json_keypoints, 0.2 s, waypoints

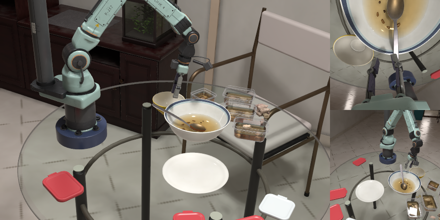R 219 -239 888, -17 14 -98, -81 -58 5, 28. Camera -1059 -863 1641, 77 40 -50, 47 -88 3
{"arm": {"points": [239.2, -256.2, 1004.9, 238.5, -224.9, 886.6, 199.7, -252.7, 889.2]}}

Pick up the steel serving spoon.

{"arm": {"points": [208.5, -306.3, 992.0, 217.5, -266.0, 876.8, 173.4, -284.0, 876.9]}}
